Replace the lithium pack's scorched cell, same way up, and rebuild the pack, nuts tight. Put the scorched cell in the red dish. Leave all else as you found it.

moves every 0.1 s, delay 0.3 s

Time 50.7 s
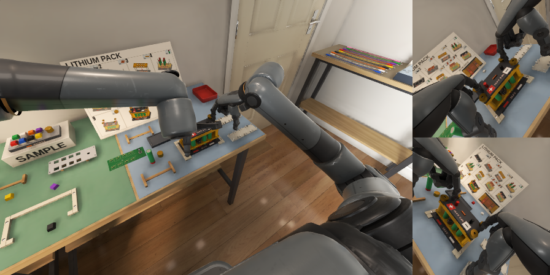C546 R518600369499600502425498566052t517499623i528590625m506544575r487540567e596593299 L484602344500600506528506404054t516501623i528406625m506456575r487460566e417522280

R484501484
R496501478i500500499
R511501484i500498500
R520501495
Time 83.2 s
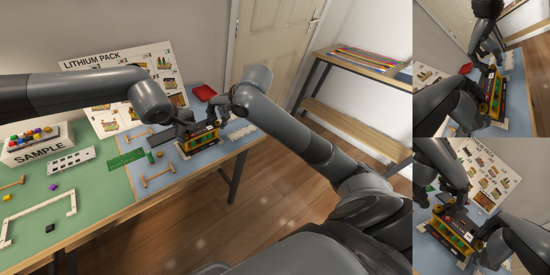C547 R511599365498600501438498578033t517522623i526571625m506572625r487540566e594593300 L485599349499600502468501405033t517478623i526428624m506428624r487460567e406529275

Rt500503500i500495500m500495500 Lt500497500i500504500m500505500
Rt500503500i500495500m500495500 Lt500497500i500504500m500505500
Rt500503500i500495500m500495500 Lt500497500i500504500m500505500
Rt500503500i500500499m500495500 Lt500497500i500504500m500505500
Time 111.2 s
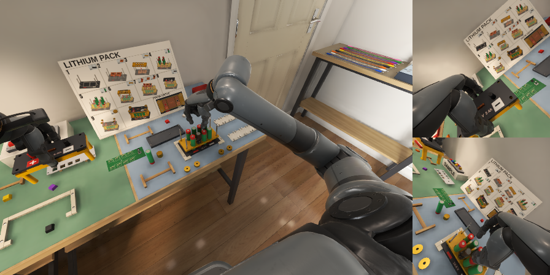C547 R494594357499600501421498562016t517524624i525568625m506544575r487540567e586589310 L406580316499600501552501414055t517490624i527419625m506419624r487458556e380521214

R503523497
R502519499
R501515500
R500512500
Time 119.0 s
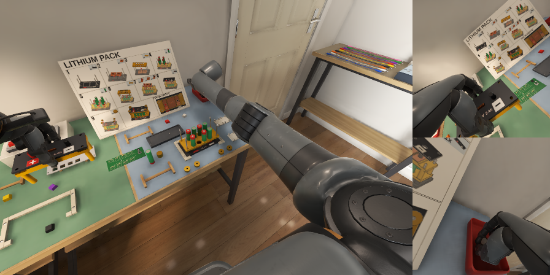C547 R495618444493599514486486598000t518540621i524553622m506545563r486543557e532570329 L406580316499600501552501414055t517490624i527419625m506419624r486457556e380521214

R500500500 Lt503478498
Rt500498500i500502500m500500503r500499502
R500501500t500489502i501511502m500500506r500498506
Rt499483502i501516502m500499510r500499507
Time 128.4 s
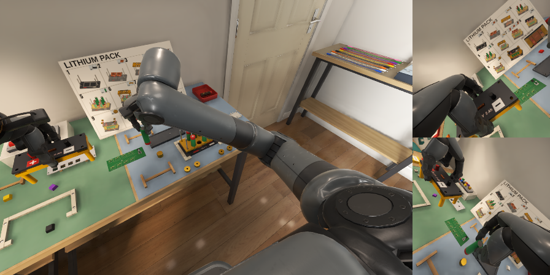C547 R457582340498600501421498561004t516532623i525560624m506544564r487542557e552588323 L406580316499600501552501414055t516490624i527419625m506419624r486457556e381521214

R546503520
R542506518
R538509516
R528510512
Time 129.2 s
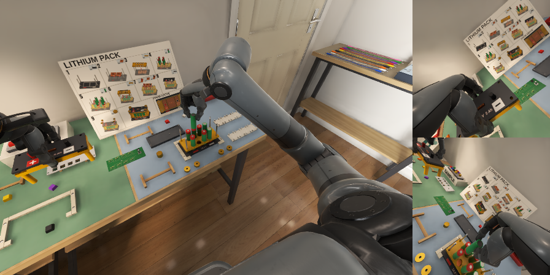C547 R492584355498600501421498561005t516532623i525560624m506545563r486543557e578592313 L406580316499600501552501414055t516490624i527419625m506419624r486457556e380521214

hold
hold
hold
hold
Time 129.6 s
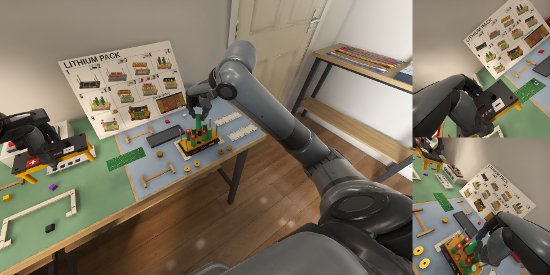C547 R495585357498600501421498561005t516532623i525560624m506545563r486543557e580592311 L406580316499600501552501414055t516490624i527419625m506419624r486457556e380521214

R499509499501502499500
R498519498501503497500t502508498i499492498
R499523498t502507498
R500523500
R500520500i499492497
R500516500i499493497
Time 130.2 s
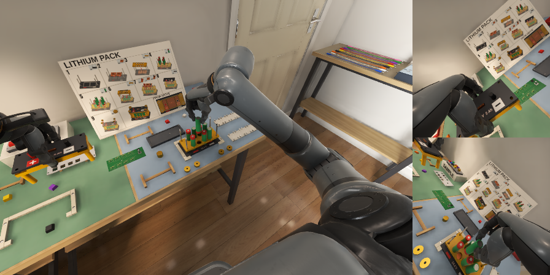C547 R494589356500600501422499563005t516532623i525560625m506545563r486543557e581593310 L406580316499600501552501414055t516490624i527419625m506419624r486457556e380521214

R500510500
R500504500
hold
hold
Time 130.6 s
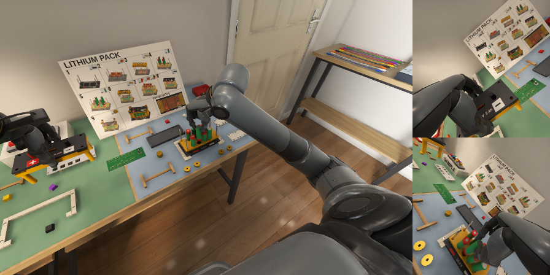C547 R494598356501600501423500563005t516531623i525560625m506545563r486543557e583596306 L406580316499600501552501414055t516490624i527419625m506419624r486457556e380521214

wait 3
R500501499
R501503499
R501505499
R500505499
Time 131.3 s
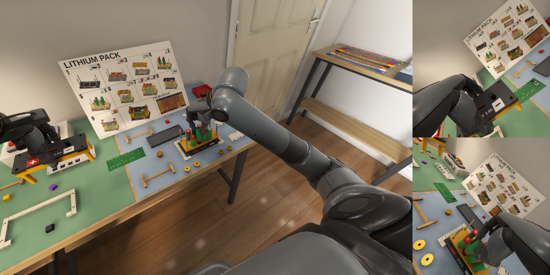C547 R494599357501600502423499563005t516531623i525560624m506545563r486543557e583596306 L406580316499600501552501414055t516490624i527419625m506419624r486457556e380520214

R500505499
R500505500
R500506500 Lt503478497
R500506500
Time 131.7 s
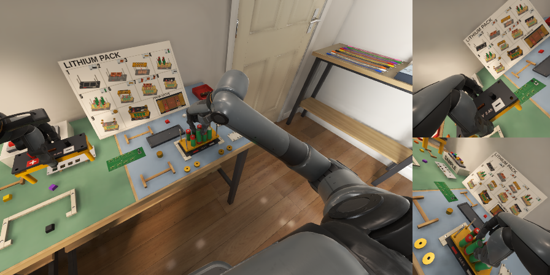C547 R494602356501600501422499563005t516531623i525560624m506545563r486543557e583597305 L406580316499600501552501414055t516490624i527419625m506419624r486457556e380521214

R501505500
R500505499
R500505499
R500505500
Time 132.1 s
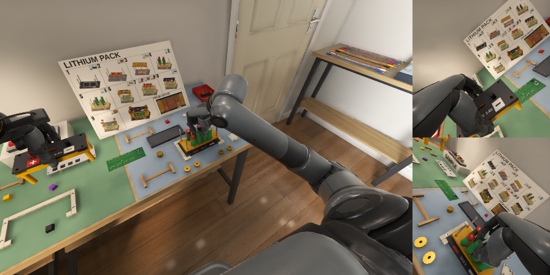C547 R494604356501600501423500563005t516531623i525560624m506545563r486543557e584598304 L406580316499600501552501414055t517490624i527419625m506419624r486457556e380520214

R500504500
hold
hold
Rt502503499i500497499 L515499508
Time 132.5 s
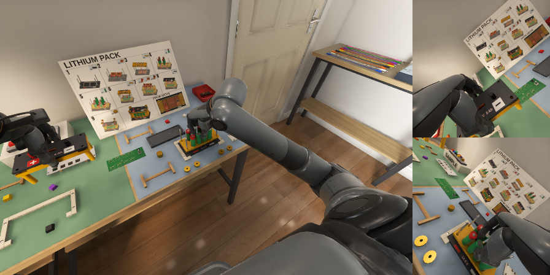C547 R494607356500600501422499563005t516531623i525560624m506545563r486543557e584599303 L406580316499600501552501414055t518490624i527419625m506419624r486457556e380520214

Rt500499500i500499500 L530499516
Ri500501500 L540500521e507489541
R501498501t500499500i500502500 L544500523t501478497i500511499
R501486500t500498500i500502500 L544499523501500501500
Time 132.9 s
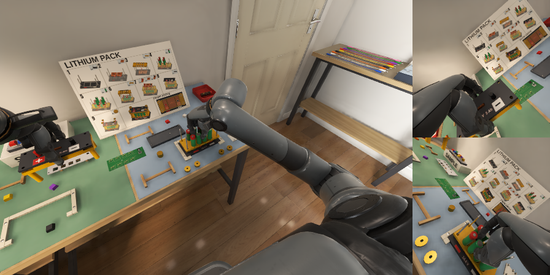C547 R494607356501600502422499563006t516531623i525561625m506545563r486543557e585599303 L411580318499600501552501414055t518490624i527419625m506419624r486457556e381520217

R501472500t500497500i500503500 L543499522
R502466501t500496500i500505500m500499504r500499504 L544499522
R508467505500502500500m500500506r500498506 L545500523
R523475515500505500500t501497500m500500506r500498507 L545500524e529494543
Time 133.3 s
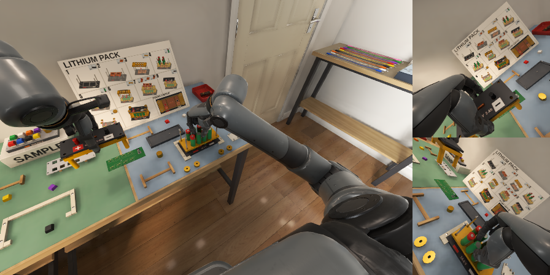C547 R494603356501600501423499563009t516529623i525563625m506545563r486543557e584598304 L429580328498600501552502414055t517490624i527419625m506419624r486457556e385516235

R538486524500507501500i500502500m500500506r500499505 L544499523
R545492528500509501500m500499505r500500504 L545499522
R547493529500509500500m500499504 L545499522
R547494530500509500500r500500502 L544500523
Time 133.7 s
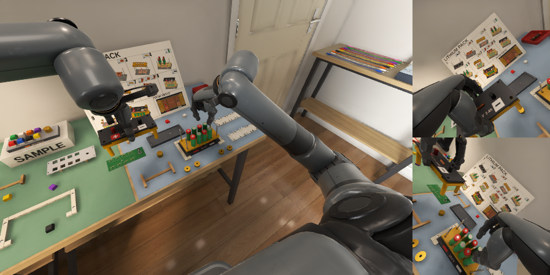C547 R501590361501600502426499567015t516525623i525567625m506545569r487540563e584593308 L449580338498600501552502414055t517490624i527419625m506419624r486457556e395514255

R546495530500510500500e509497494 L543500523
R544494528500509500500m500500501 L544500523
R540495525500508500500 L544500523
R532496520500507500500 L543499522
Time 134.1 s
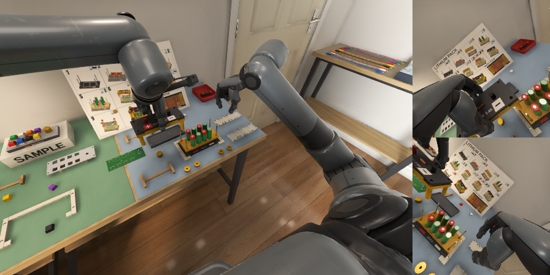C547 R521588374500600501436499577015t517524623i525568625m506544574r487540566e591591304 L468581348499600501552502415055t517490624i527419625m506419624r486457556e410514271

R523496515500505500500 L540500520
R512497508 L531504516501500500500
L521509511
L510511506
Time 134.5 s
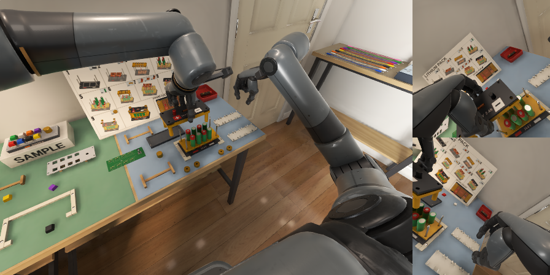C547 R537586384499600501445499583015t517524623i525568625m506544575r487540567e593589303 L487581358498600501552501414055t517490624i527419625m506419624r486457556e428517281

L502512502
L499508500t500478497i500511499
R500500499 L499503499
hold
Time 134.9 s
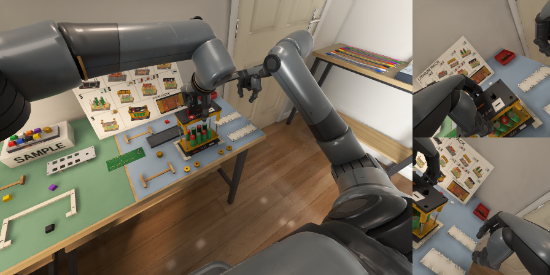C547 R539585386499600501446499584015t517524623i525568625m506544575r487540567e594589304 L496585362498600501552502415055t517490624i527419625m506419624r486457556e439521286

hold
hold
hold
hold
Rt500499501i500502501m500500501
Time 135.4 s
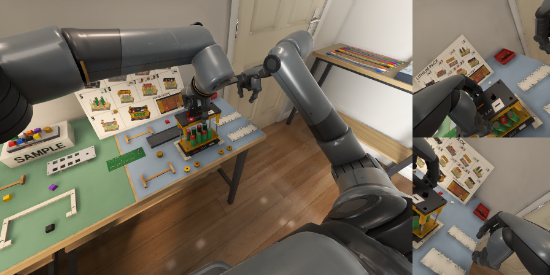C547 R539586386499600501446499584015t517524623i525568625m506544575r487540567e594589303 L495587362499600501552502415055t516490624i527419625m506419624r486457556e439522286

Rt500491502i501511502m500501511
Rt500478502i502522502m500511532
Rt500469499i503532499m500540546 Lt503478497i500510499
Rt500472496m500560536
Rt500482496i502515496m500547517
Rt500492498m500529502
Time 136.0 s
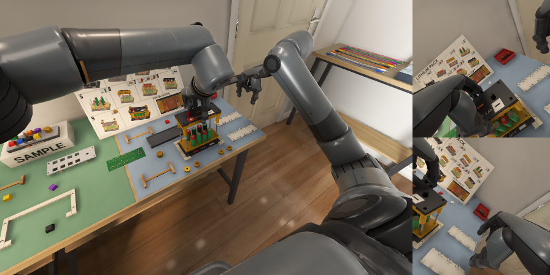C547 R539586386499600501446499584040t517510626i527585627m506547598r487540567e594589303 L495587362499600501552502415055t516490624i527419625m506419624r486457556e439522286

hold
hold
hold
L500501500500499500500
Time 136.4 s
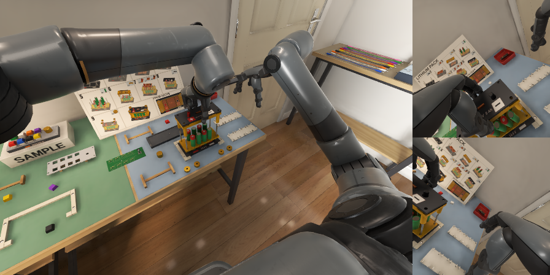C547 R539586386499600501446499584096t517487622i529602625m506604625r487540567e594589303 L495587362499600501552502415055t517490624i527419625m506419624r486457556e439522286

L499503500500498500500
L499505500
L500505500
L500505499
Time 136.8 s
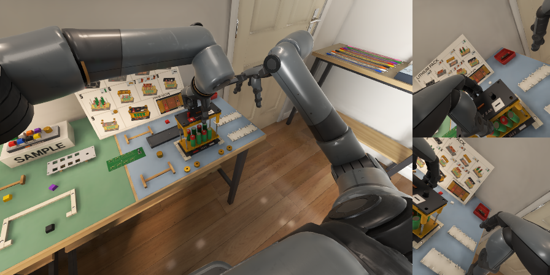C547 R539586386499600501446499584096t517487622i529602625m506607625r487540567e594589304 L495588362499600501553502415055t517490624i527419625m506419624r486457556e439522286

L500504499
L500505500
L499506500
L499506499
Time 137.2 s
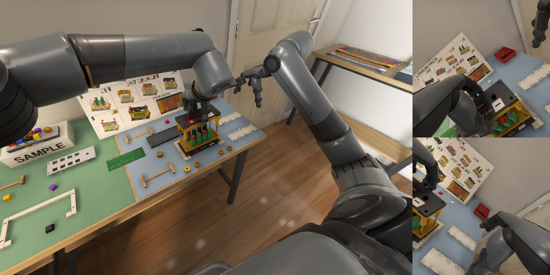C547 R539586386499600501446499584096t517487622i529602625m506607625r487540567e594589303 L495590362498600501553502415055t517490624i527419625m506419624r486457556e439523286

L500504499
L500505499
L499506500
L498506499
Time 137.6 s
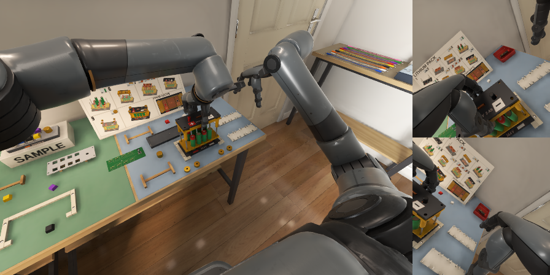C547 R539586386499600501446499584096t517487622i529602625m506607625r487540567e594589303 L495593362499600501553502415055t517490624i527419625m506419624r486457556e439524287

L499505499
L500504500
L500504500
L500505500
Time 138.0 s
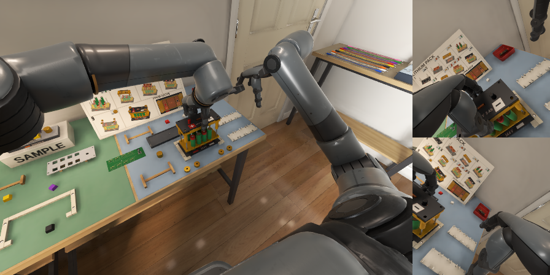C547 R539586386499600501446499584096t517487622i529602625m506607625r487540567e594589303 L495595362498600501553502415055t517490624i527419625m506419624r486457556e440526287

L500505499
L500505499
L500505500
L500504500
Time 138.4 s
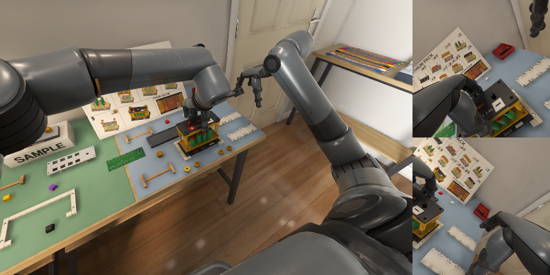C547 R539586386499600501446499584096t517487622i529602625m506607625r487540567e594589303 L495598362498600501553502415055t517490624i527419625m506419624r486457556e440527287

L500504500
L500504499
L499505499
L499505500
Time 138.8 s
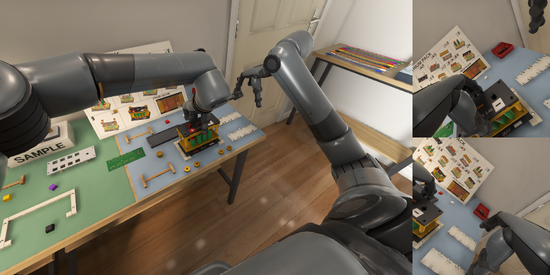C547 R539586386499600501446499584096t517487622i529602625m506607625r487540567e594589303 L495600362499600501553502415055t517490624i527419625m506419624r486457556e440528288

L500505500
L500505500
L500505499
L500504499
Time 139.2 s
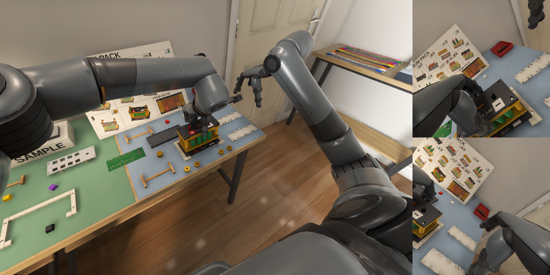C547 R539586386499600501446499584096t517487622i529602625m506607625r487540567e594589303 L495603362499600501553502415055t517490624i527419625m506419624r486457556e440529288

L500504500
L500503500
hold
hold
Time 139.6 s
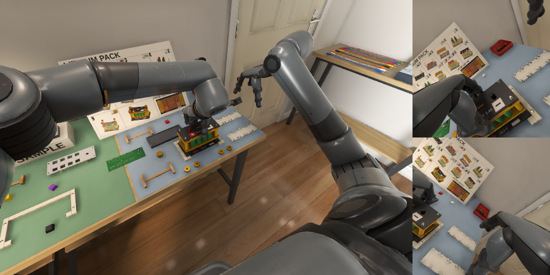C547 R539586386499600501446499584096t517487622i529602625m506607625r487540567e594589303 L495605362499600501553502415055t517490624i527419625m506419624r486457556e440530288

Rt500501500i500501500m500499500 L500502500t502480498i500510499m499510498
Rt500506502i500496500m500493500 Lt501491500i500504500m500505499
Rt500511502i499490500m500488500 Lt500501500i500499500m500499500
Rt500515501i499489499m500488500
Rt500513500i499491499m500488500 Lt500501500i500498500m500498500
Rt500509500i499490500m500488500 Lt500502500i500498500m500498500
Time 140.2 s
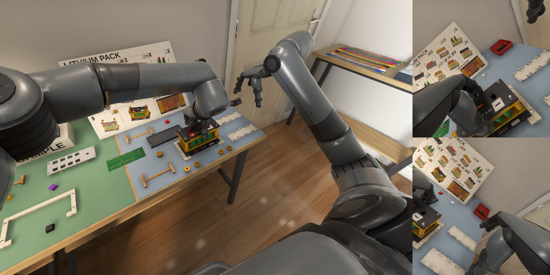C547 R539586386499600501446499584096t517489622i529601625m506605625r487540567e594589304 L495605363499600502553502415055t517490624i527419625m506419624r486457556e441531289

Rt500510500i499487500m500488500 Lt500503500i500496500m500496500
Rt500513500i499488500m500488500 Lt500504500i500495500m500495500r500502504
Ri499489500m500488500 Lt500502500r500503506
Rt500510500i500495500m500495500 Lr500502507
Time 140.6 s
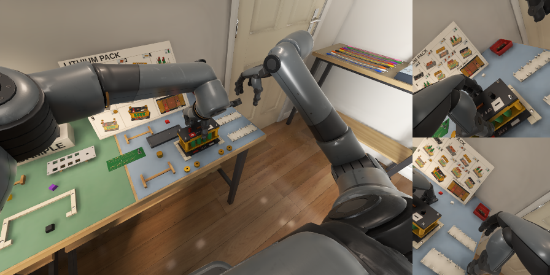C547 R539586386499600501446499584067t517505624i527587625m506589625r487540567e594589304 L495606362499600501553502415060t516493624i527417625m506417624r486457556e441531289

Rt500502500i500496500m500495500 Lr500501506
Rt500503500m500497500 Lt500499500r500500504
Rt500500499i500499500m500499500 Lr500500503
Rt500505499i500497499m500498499r500500499
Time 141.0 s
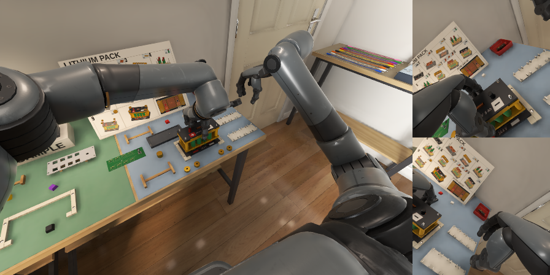C547 R539586386499600501446499584041t517517624i526573625m506575625r487540567e594589304 L495606362499600501553502415067t516496624i527412625m506412624r487460562e441531289

Rt500502500i500499500m500499500r500499500
Rt500503500i500499500m500498500r500500499
Rt500499500i500501500m500500501r500500501 L500499500
Rt500500501i500501500 L500491500
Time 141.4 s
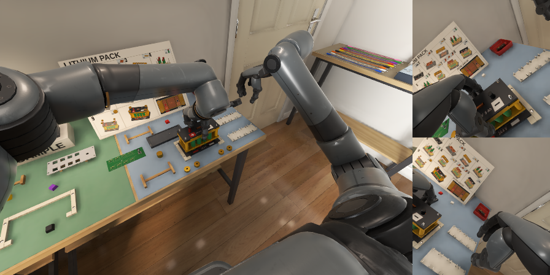C547 R539586386499600501446499584034t517521623i526571624m506572624r487540566e594589304 L495606362499600501553502415067t516495624i527412625m506412624r487460567e441531289

Rt500499500 L500479499
R496502492500495500500 L500476494500504500500
R492506480501488500500 L499481487500510500500
R489508473501483500500 L498489482499515500500
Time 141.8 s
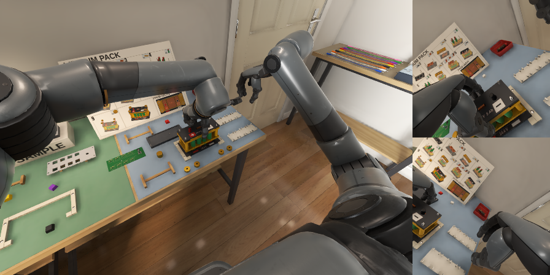C547 R539586386499600501446499584034t517521624i526571624m506572625r487540567e594589303 L495603362499600501553502415067t516495624i527412625m506412624r487460567e441530288

R488509472500482500500 L498496480499517500500
R488509472500483500500t500501500 L499500479499518500500
R488509473500483500500 L499501479499519500500
R489509472499482500500 L499501479499519500500
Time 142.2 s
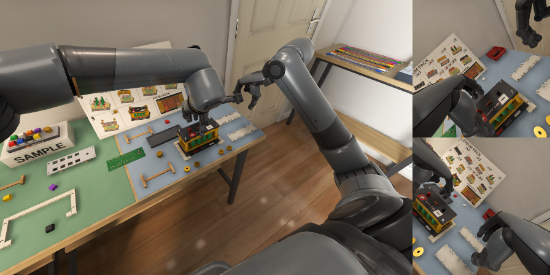C547 R535588377499600502431498572034t517521623i526571624m506572625r487540567e595591300 L495596357499600501538502408067t516495624i527412625m506412624r487460567e434524286

R488509472499482500500 L499501478499518500500
R488511472500482499500 L499501478499518500500
R489514473500482499500 L499501479500519500500
R491522477499486500500 L499503479500518500500
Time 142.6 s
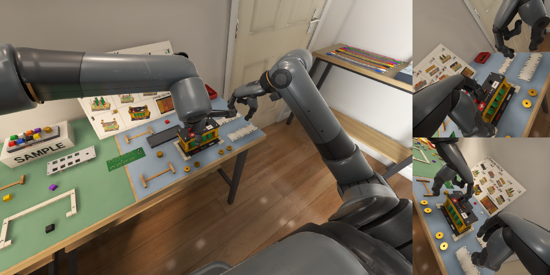C547 R530593365499600502414498551033t517522623i526571624m506572625r487540567e596595295 L494597347499600501511501401067t516495624i527412625m506412624r487460567e423522282

R493531484499490500500 L499506479499518500500
R496531491500494500500 L500514482499516500500
R499525497 L500524487499512500500
R500516500 L499527492499507500500
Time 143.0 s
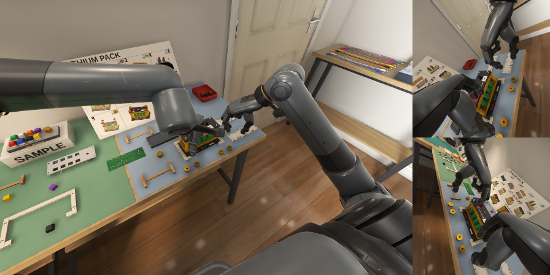C547 R526601354499600501405499530033t517522623i526571624m506572625r487540567e597598290 L494598338498600502483501401067t516495624i527412625m506412624r487460567e414522277

R500508500 L500525496
R500502500 L500517499
L500508501
L500502500
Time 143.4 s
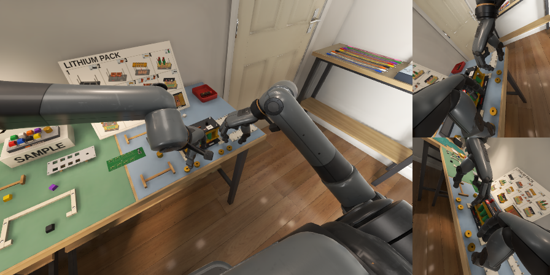C547 R525610353499600501404499526033t517522623i526571624m506572625r487540567e598601284 L494607333498600501468500405067t516495624i527412625m506412624r487460567e409526276

hold
R500500500
hold
hold
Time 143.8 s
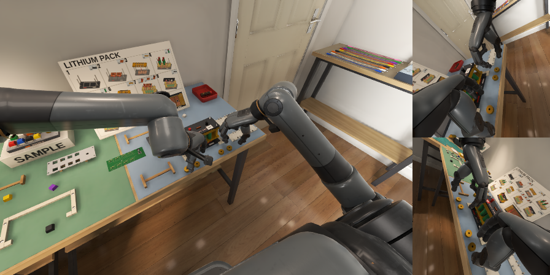C547 R525610353499600501404499526033t517522623i526571624m506572625r487540567e598601284 L494611333498600501468500405067t516495624i527412625m506412624r487460567e410529277

R499503500 L500502501t500496500i500503500m500504501
R498505500 L500504502t500491500i499509500m500510501
R498506500 L500505502500499500500t500489500i499511500m500512500
R498507501499499500500 L500505502t500489500i499511500m500512500
R498507501 L500505502t500491500i500505500m500505500
R498506500 L500505502t500498500i499506500m500504500
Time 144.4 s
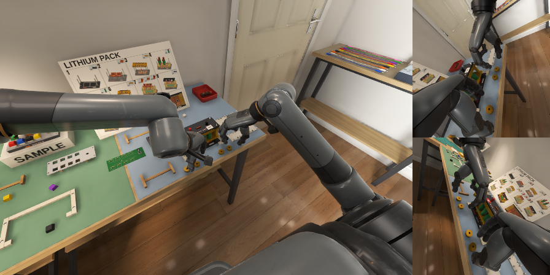C547 R525612353499600501404499526033t517522623i526571624m506572625r487540567e597601284 L494612333498600501468500405055t516489624i527417625m506418625r487460567e410529278

R498506500 L500504501t500498500m500502500
R498507500 L500504501500499499500i500502500
R499507500 L500505501t501491499i500504499m500505499r500500498
R499507500 L500505501t500499500i500501500m500501500r500501500
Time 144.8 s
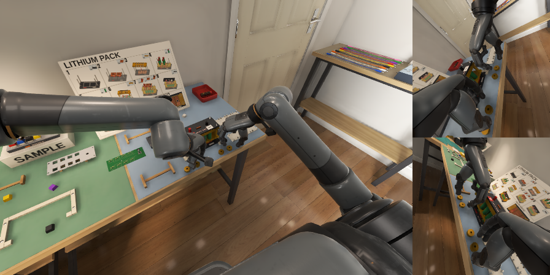C547 R524615353499600500403499526033t517522623i526571624m506572625r487540567e597602284 L494614334498600501469500405038t516481624i526426625m506427625r487460567e411530278

R500507500 L500505501t500499500r500500501
R500506500 L500505501t500502500i500498500r500500501
R500506500 L500505500i500499500m500499500
R500506500 L500505500
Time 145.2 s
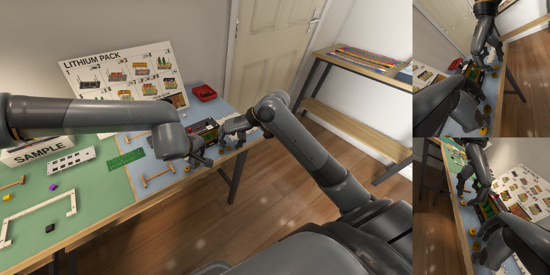C547 R523618353499600500403499526033t517522623i526571624m506572625r487540567e597603283 L494616335499600501470500405031t517477623i526430625m506430624r487460566e411532279

L500505500
R500501499 L500505500
L500505500
L500505500
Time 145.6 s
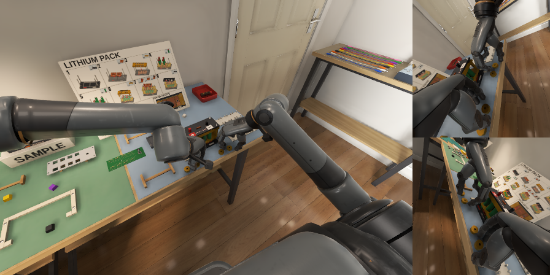C547 R523621353499600501403499526033t517522623i526571624m506572625r487540567e597603282 L494618335499600500470500405033t517478623i526428625m506429625r487460567e411533279

hold
hold
hold
Rt500504500i500496500m500494499 Lt500495500i499505500m500505500
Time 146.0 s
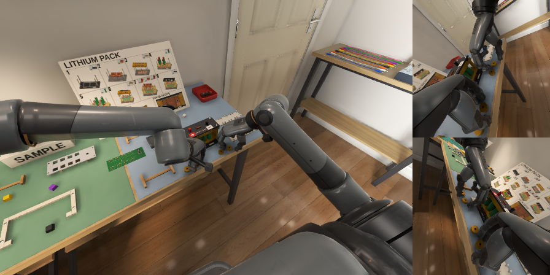C547 R523621353499600501403499526033t517522623i526571624m506572625r487540567e597603281 L494621335499600501470500405033t517478623i526428625m506428625r487460567e412534280

hold
Rt500504500i500496500m500494499 Li499506500m500505500
Rt500503500i500496500m500495500 Lt500496500i499506500m500505500
Rt500503500i500496500m500496500 Li499506500m500505500
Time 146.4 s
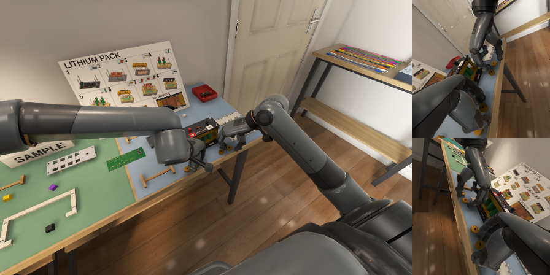C547 R523621353499600501403499526029t517524623i526570624m506569625r487540567e597603281 L494621335499600501470500405029t517476623i526431625m506431625r487460567e412534280

Rt500503500i500496500m500496500 Lt500497500i499506500m500505500
Rt500503500i500496500m500495500 Lt500496500i499506500m500505500
Rt500504500i500496500 Lt500501500i500501500m500505500
Rt500504500i500496500m500495500 Lt500499500i500503499m500501500
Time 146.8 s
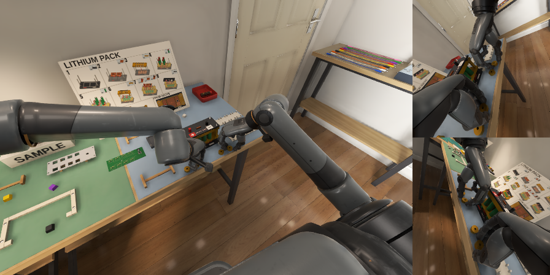C547 R523621353499600501403499526020t517528623i525565624m506563624r487540567e597603281 L494621335499600501470500405018t517472623i525437625m506437625r487460567e412534280

Rt500501500i500499500m500499500 Lt501494499i500504499m500501499r500500499
Rt500505499i500499499m500498499r500500499 Lt501489497i500506498m500502498r500500497
Rt501509498i500497499m500497498r500500497 Lt501491498i500504499
Rt501511497i500496499m500496498 Lt501491498i500506499m500504499r500500497
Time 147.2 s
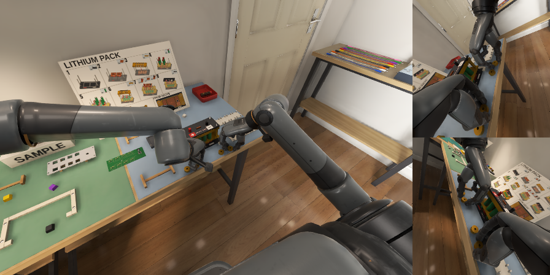C547 R523621353499600501403499526015t517529624i525561625m506559625r487540567e597603281 L494621335499600501470500405016t517473624i525440625m506440625r487460567e412534280

Rr500500497 Lr500500497
Rt501510497i499494498m500494498r500500497 Lt501491498i499506498r500500497
Rr500500497 Lm500504498r500500497
Rr500500497 Lt501490498r500500497
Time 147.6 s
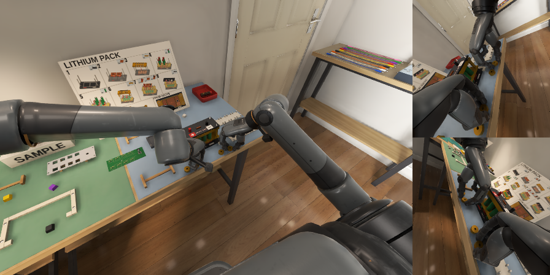C547 R523621353499600501403499526013t517531623i525562625m506560625r487540564e597603281 L494621335499600501470500405014t517471624i525440626m506440625r487460563e412534280

hold
Rr500500497 Lr500499498
Lt501489497r500499498
R500491500 L500493500
